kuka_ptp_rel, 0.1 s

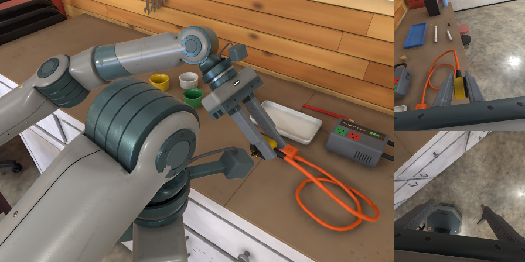R joints 127 14 -96 49 -64 115 -141, 668 -147 222, 0 0 -100, 0 -100 0, 128. L joints 116 15 -102 37 132 -62 -29, 895 83 197, 51 -57 -64, -75 -66 0, 29. Torso joints 462. Camera 687 -334 643, 9 74 -67, 99 -14 -2

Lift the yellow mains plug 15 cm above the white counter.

L: PTP_REL {A1 -1.14, A2 1.40, A3 -0.25, A4 3.43, A5 -1.07, A6 2.53, A7 1.02}
L: GRIP(0.0)
